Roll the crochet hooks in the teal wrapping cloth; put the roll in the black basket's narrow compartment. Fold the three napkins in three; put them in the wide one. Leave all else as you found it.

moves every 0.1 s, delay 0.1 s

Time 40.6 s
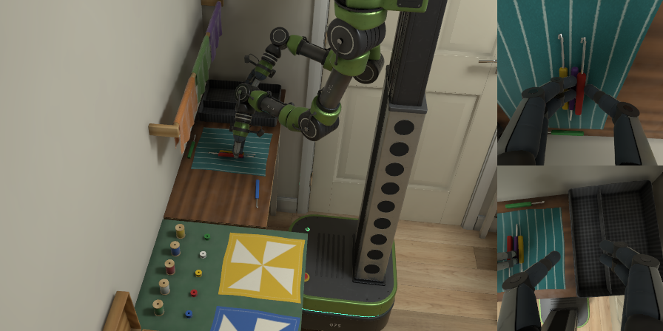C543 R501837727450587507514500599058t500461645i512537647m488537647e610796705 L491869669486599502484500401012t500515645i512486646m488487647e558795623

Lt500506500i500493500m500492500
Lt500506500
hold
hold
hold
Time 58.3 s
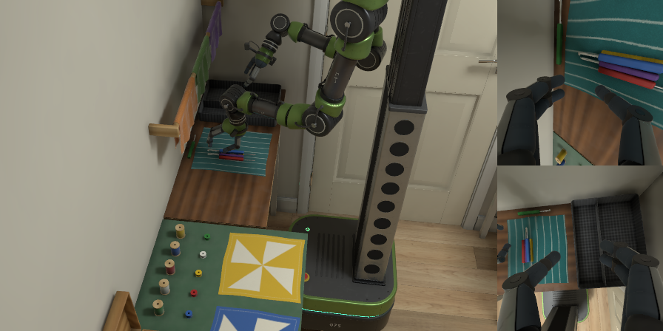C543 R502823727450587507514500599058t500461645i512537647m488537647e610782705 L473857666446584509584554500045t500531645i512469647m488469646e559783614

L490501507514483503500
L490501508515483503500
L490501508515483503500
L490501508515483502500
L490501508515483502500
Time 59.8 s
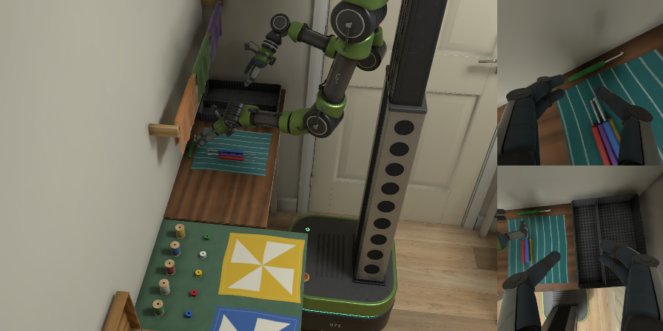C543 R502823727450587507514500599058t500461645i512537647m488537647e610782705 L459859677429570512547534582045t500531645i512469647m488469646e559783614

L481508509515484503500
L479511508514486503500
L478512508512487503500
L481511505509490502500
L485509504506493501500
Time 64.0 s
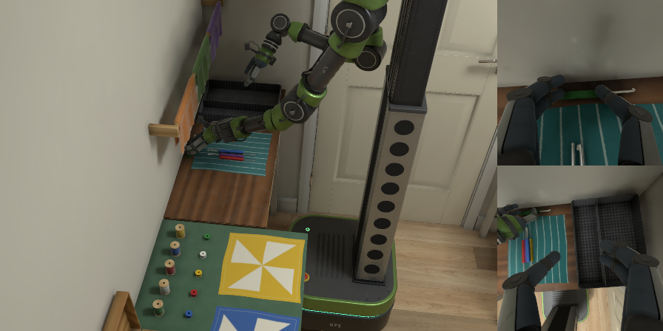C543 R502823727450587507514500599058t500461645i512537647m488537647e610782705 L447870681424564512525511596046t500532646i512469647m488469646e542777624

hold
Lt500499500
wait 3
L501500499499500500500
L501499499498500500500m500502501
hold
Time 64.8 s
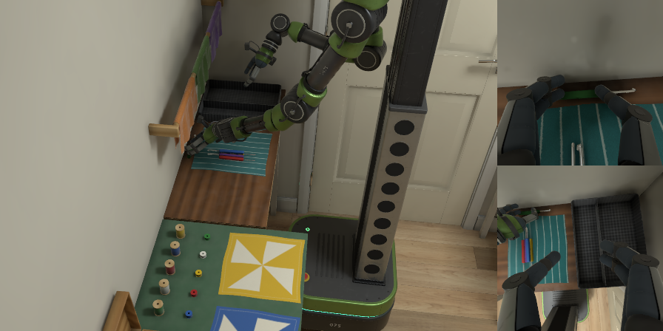C543 R502823727450587507514500599058t500461645i512537647m488537647e610782705 L447870681424564511525512596045t500531646i512469647m488469647e542777624

hold
L500499497
L500499494
L499499489
L499499485m500499500
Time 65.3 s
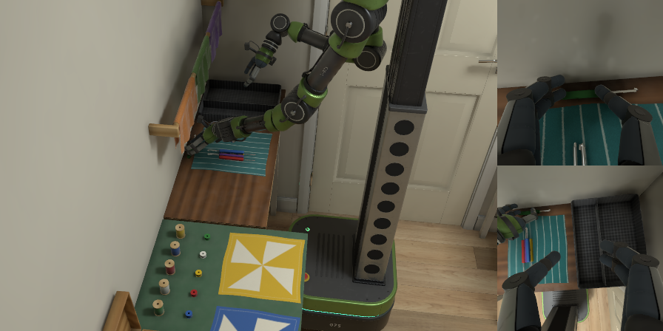C543 R502823727450587507514500599058t500461645i512537647m488537647e610782705 L446870680424564511525513596044t500531646i512469647m488472647e543778623

L499500481m500498500
L499500479m500497500
L498500478
L498500478
L498500480
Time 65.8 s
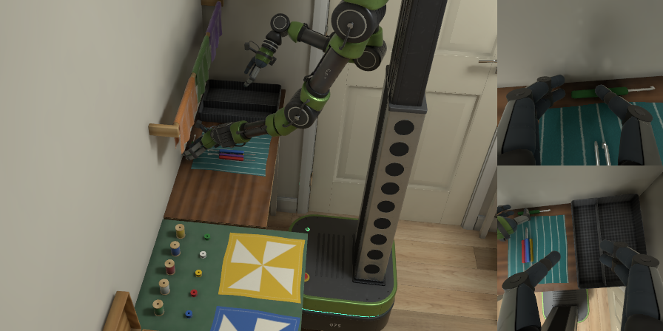C543 R502823727450587507514500599058t500461645i512537647m488537647e610782705 L445870672424564511525513596045t500532646i512469647m488470647e545779619

L498500482
L499500486
L499500489
hold
hold
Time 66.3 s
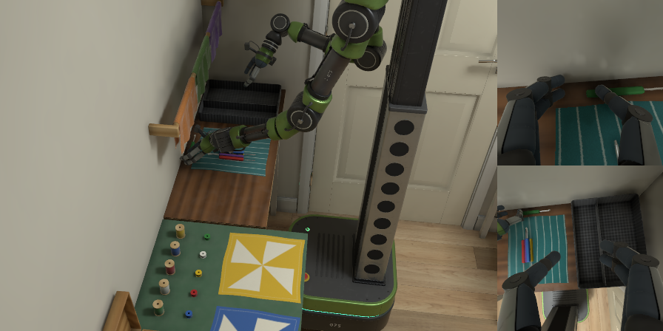C543 R502823727450587507514500599058t500461645i512537647m488537647e610782705 L445870667424564511525512596046t500532646i512469647m488470647e546780617

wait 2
L501499500
L501498499
L501496499
L502493500
L503491501
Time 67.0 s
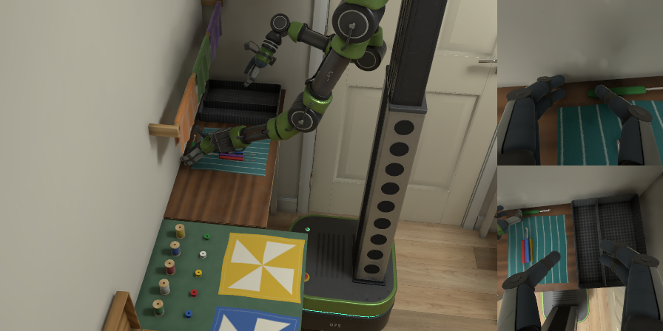C543 R501823727451587507514500599058t500461645i512537647m488537647e610782705 L445869666424565511525513596045t500531646i512469647m488470647e547780616

L503493501
L502495501
hold
hold
hold
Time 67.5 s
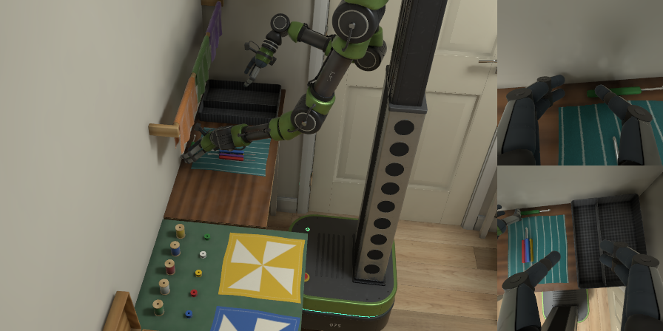C543 R502823727450587507514500599058t500461645i512537647m488537647e610782705 L445867667424564511525513596045t500531646i512469647m488470647e549781615

L502498504501500500500t500504500i500497500m500496500
L503496509502501500500t500512500i500488500m500488500
L504496513t500520500i500480500m500480500
L504497515502501500500t500525500i500475500m500475500
L504499516t500523499i500477499m500477499
L504499516502500500500
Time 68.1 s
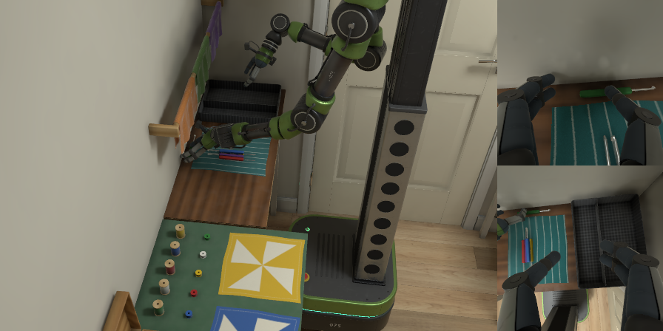C543 R502823727450587507514500599058t500461645i512537647m488537647e610782705 L446866671424564513526511596091t500555646i512447647m488447648e549781617

L504499517502501500500
L504499517502501500500t500502500
L503499515502501500500i500499500m500499500
L503500514502500500500
L503499511
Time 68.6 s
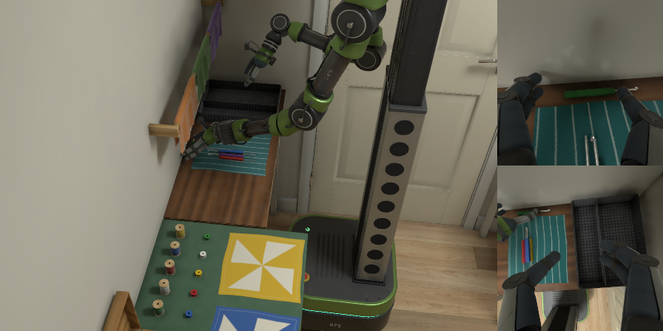C543 R502823727450587507514500599058t500461645i512537647m488537647e610782705 L448866678425564515526508596112t500565645i512436646m488436646e547780619

L503500507
L502499504501501500500
hold
hold
hold
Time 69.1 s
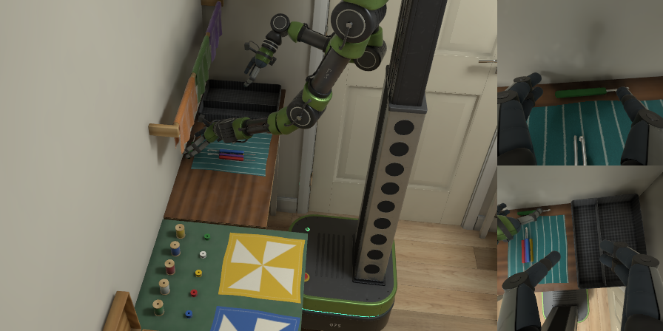C543 R502823727450587507514500599058t500461645i512537647m488537647e610782705 L448867681425564516527507596112t500565645i512436646m488436646e547779620

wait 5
L501500500
L500503500
L500505501500499500500
L499506501
L500507500
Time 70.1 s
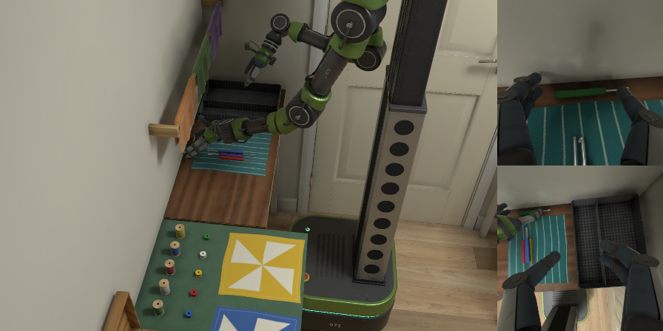C543 R502823727450587507514500599058t500461645i512537647m488537647e610782705 L448868681425564516526507596112t500565645i512436646m488436646e545779621

L500507499
L501506499
L501505499
L501504500
L501503500
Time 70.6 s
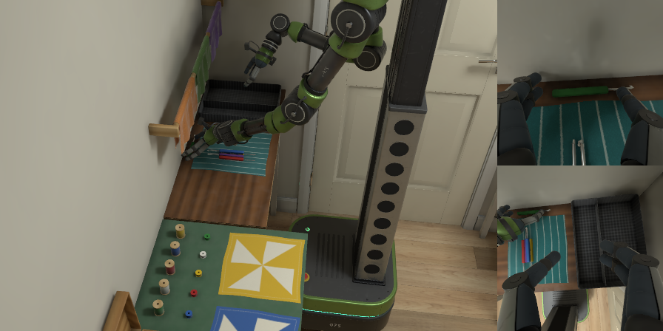C543 R502823727450587507514500599058t500461645i512537647m488537647e610782705 L448871681425564516526507596112t500565645i512436646m488436646e542777623

L501502500
L501502500
L501502499
hold
hold
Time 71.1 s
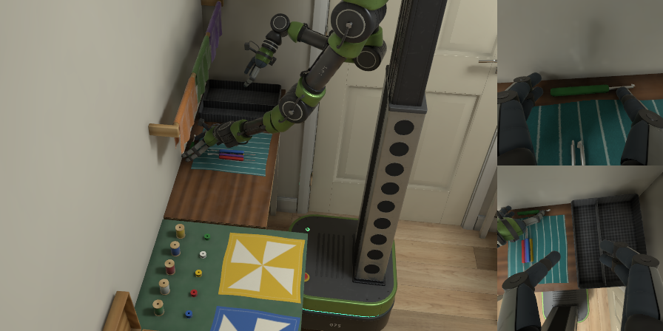C543 R502823727450587507514500599058t500461645i512537647m488537647e610782705 L448872681425564516526507596112t500565645i512436646m488436646e541777624

hold
Lt500499500i500501500m500501500
Lt500490500i500510500m500510500
Lt500488500i500513500m500513500
Lt500488500i500512500m500512500
Lt500488500i500513500m500512500
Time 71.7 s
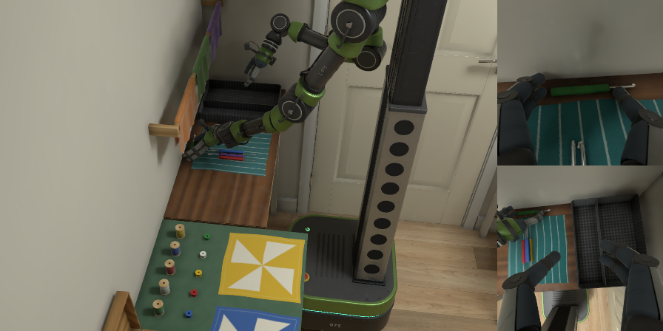C543 R502823727450587507514500599058t500461645i512537647m488537647e610782705 L448872681425564516526507596093t500555645i512446646m488446646e541777624

Lt500498500i500501500m500502500
Lt500496501i500500501m500505501
Lt500493501i500501501m500508501
Lt500492501
Lt500491500i500505500m500511500
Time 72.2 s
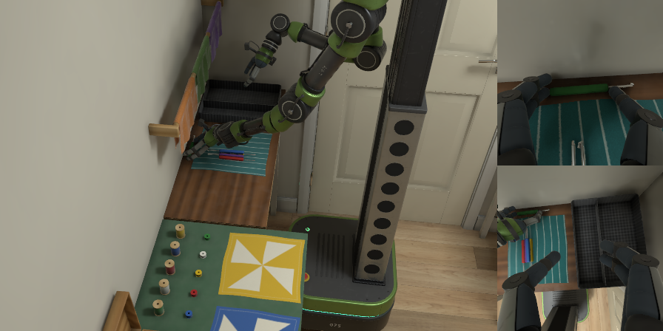C543 R502823727450587507514500599058t500461645i512537647m488537647e610782705 L448872681425564516526507596086t500552646i512452647m488446647e541777624

hold
Lt500491500i500504500m500512501
Lt500491499i500507499m500509500
Lt500491499i500508499m500508499
Lt500502500i500499500m500499500
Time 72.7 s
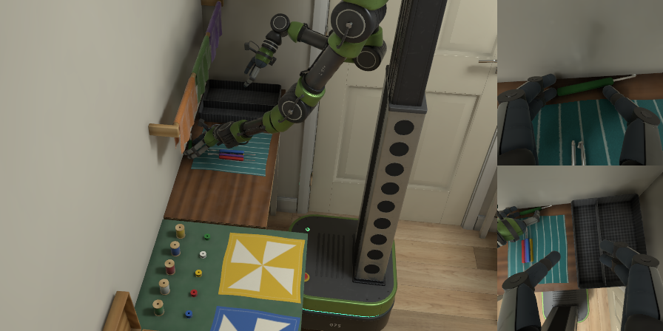C543 R502823727450587507514500599058t500461645i512537647m488537647e610782705 L448872681425564516526507596064t500540645i512459647m488459647e541777624

hold
Li500496500
Lm500498500
L501498499t500506500i500494500m500494500
L502496499t500514500i500486500m500486500
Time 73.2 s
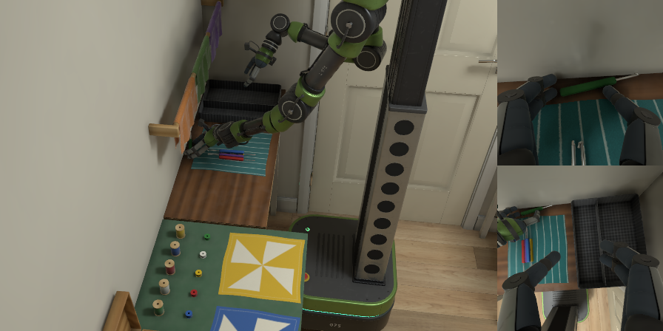C543 R502823727450587507514500599058t500461645i512537647m488537647e610782705 L448872681425564516526507596072t500545646i512456647m488456647e541777624

L503494499t500521500i500479500m500479500
L505490498t500525500i500476500m500476500
L505488496500499500500t500516500i500485500m500485500
L505488492500497501500t500510499i500490499m500490499
L503490488501495501500
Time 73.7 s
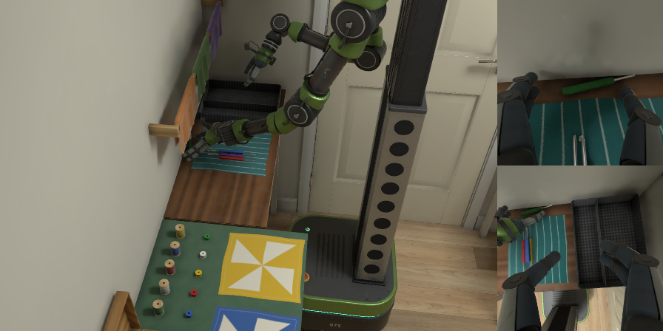C543 R502823727450587507514500599058t500461645i512537647m488537647e610782705 L449869680425564515525507597126t500573646i512429647m488429647e547779620

L502493484501494501500
L499495481501493501500
L499497480501492501500
L498497479501492501500
L499497479501492501500
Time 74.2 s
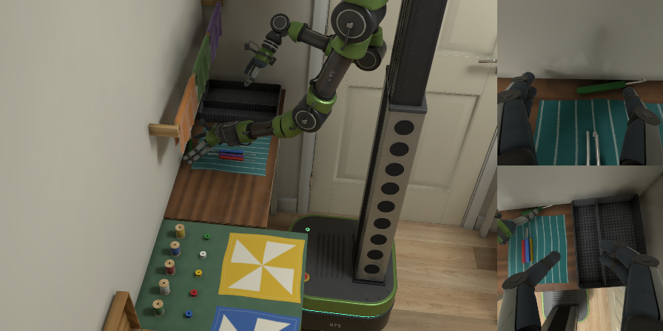C543 R502823727451587507514500599058t500461645i512537647m488537647e610782705 L449867673423563508515506599126t500575645i512426646m488426647e552781617

L498497479501492502500
L498499481501492502500
L498501483501493501500
L497503487501495501500
L496504490500496501500
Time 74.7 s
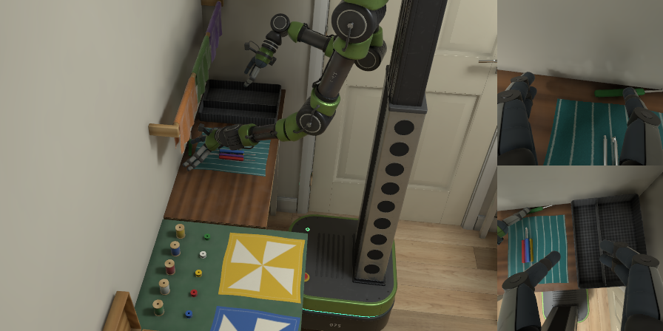C543 R502823727450587507514500599058t500461645i512537647m488537647e610782705 L447867665422562502505504600126t500575645i512426646m488426647e554782615

L496505495
L497504498
hold
hold
hold
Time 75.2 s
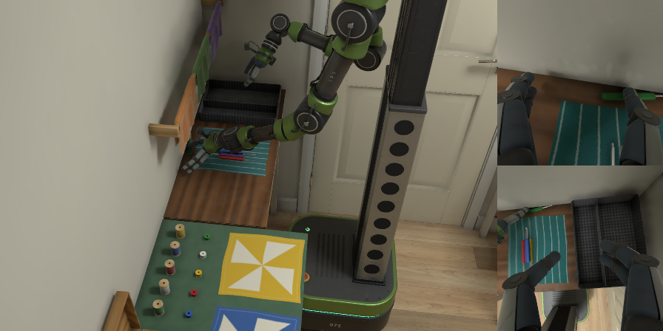C543 R502823727450587507514500599058t500461645i512537647m488537647e610782705 L446869664421561500503505600126t500575645i512426646m488426647e552781616

hold
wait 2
L500501500501500500500
L500503500
L500503500
L501503500
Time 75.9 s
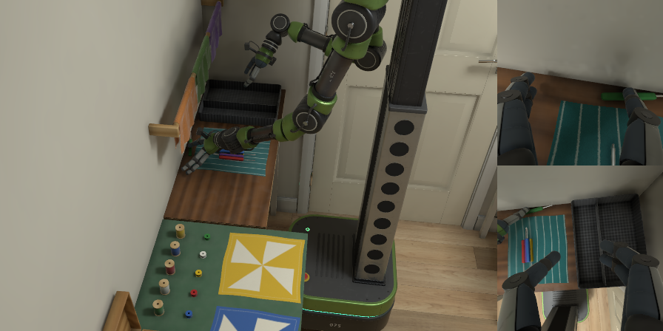C543 R502823727450587507514500599058t500461645i512537647m488537647e610782705 L446869664421561500503504600126t500575645i512426646m488426647e550781616

L501503499
hold
L501502499
L501502500
L501502500
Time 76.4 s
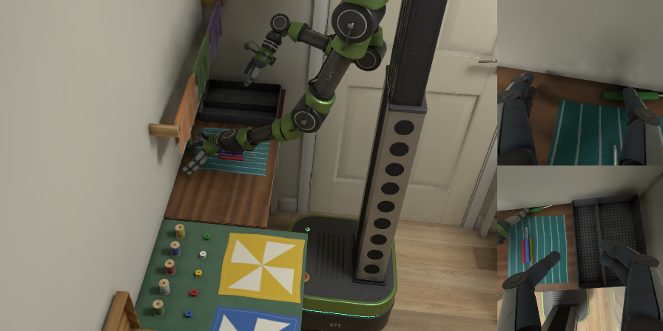C543 R502823727450587507514500599058t500461645i512537647m488537647e610782705 L446871664421561500503504600126t500575645i512426646m488426647e549781617

hold
hold
hold
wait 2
L501501500
L501501499t500500501
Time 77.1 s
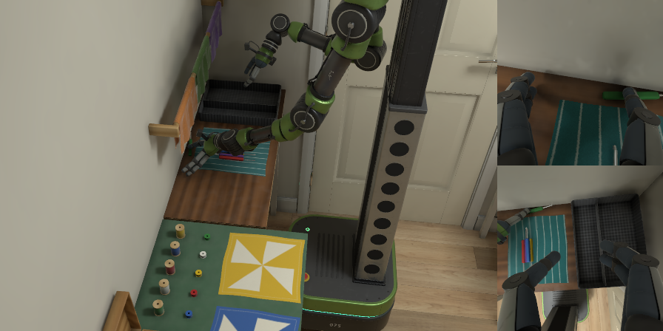C543 R502823727450587507514500599058t500461645i512537647m488537647e610782705 L446871664421561500503503600126t500575645i512426646m488426647e549781617

L501500497
L501500494
L500501491t500499500
L500501488
L500501486
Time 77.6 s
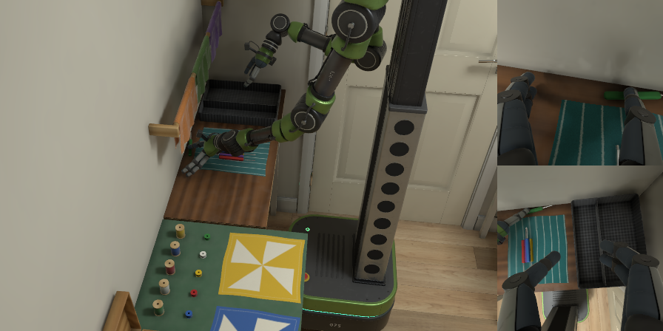C543 R502823727450587507514500599058t500461645i512537647m488537647e610782705 L446871662421561501503503600126t500577645i512426646m488426647e550781616

L500500486t500497501
L500500489t500496501
L500501492
hold
L500501497t500496502
